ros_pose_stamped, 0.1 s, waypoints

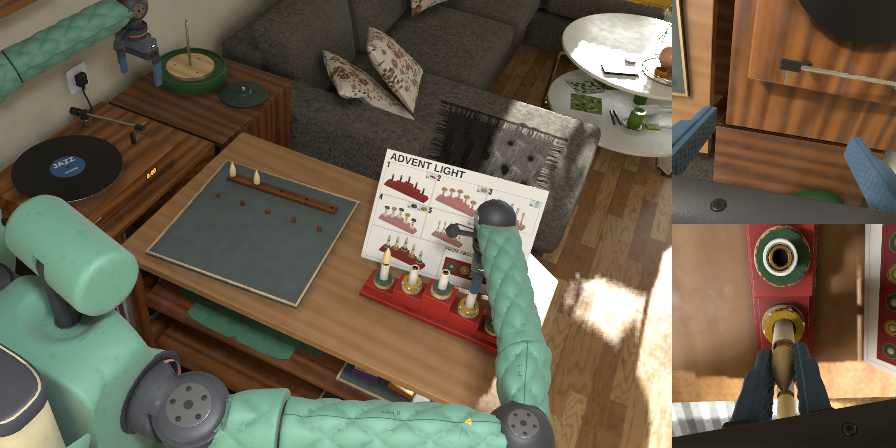R 754 -526 154, 0 0 -100, 97 23 0, 18. L 859 544 291, 0 0 -100, 0 100 0, 110. Camera -398 -708 1361, 66 32 -69, 49 -87 6
right_pose: {position: {x: 0.7541, y: -0.5256, z: 0.1543}, orientation: {x: 0.620, y: 0.785, z: 0.000, w: 0.000}}
right_gripper: {position: 0.0176}
left_pose: {position: {x: 0.8593, y: 0.5439, z: 0.2905}, orientation: {x: 0.000, y: -1.000, z: 0.000, w: 0.001}}
left_gripper: {position: 0.1100}

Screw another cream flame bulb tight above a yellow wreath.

right_pose: {position: {x: 0.7543, y: -0.5254, z: 0.1554}, orientation: {x: 0.847, y: 0.531, z: -0.001, w: -0.001}}
right_gripper: {position: 0.0087}
left_pose: {position: {x: 0.8598, y: 0.5435, z: 0.2906}, orientation: {x: 0.000, y: -1.000, z: 0.000, w: 0.001}}
